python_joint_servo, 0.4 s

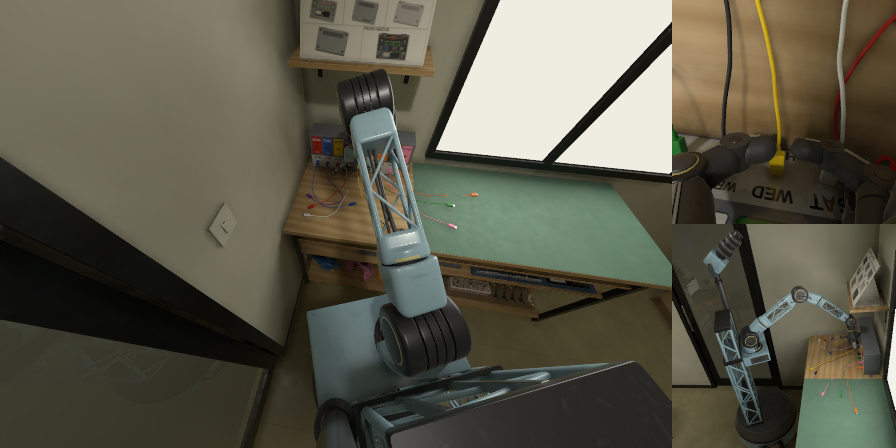R joints -4 56 -15 78 7 40 -80, 885 -111 818, 10 -15 -98, 33 94 -11, 13, tips 0 -19 158, 30 125 157, 0 17 160, -30 90 180. Torso joints 486. Base. Camera 11 188 1627, 56 -12 -82, -21 -98 0
arm.servo_j([-0.071, 0.980, -0.263, 1.364, 0.120, 0.704, -1.397])
arm.gripper.move(0.013)
arm.move_thumb(0.000, -0.019, 0.158)
arm.move_index(0.030, 0.125, 0.157)
arm.move_middle(0.000, 0.017, 0.160)
arm.move_ring(-0.030, 0.090, 0.180)
torso.move(0.486)
base.move(0.000, 0.000, 0.000)

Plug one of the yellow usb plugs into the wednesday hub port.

arm.servo_j([-0.067, 0.980, -0.263, 1.362, 0.124, 0.703, -1.393])
arm.gripper.move(0.014)
arm.move_middle(0.000, 0.018, 0.160)
arm.move_ring(-0.030, 0.093, 0.178)
base.move(0.000, 0.000, -0.002)
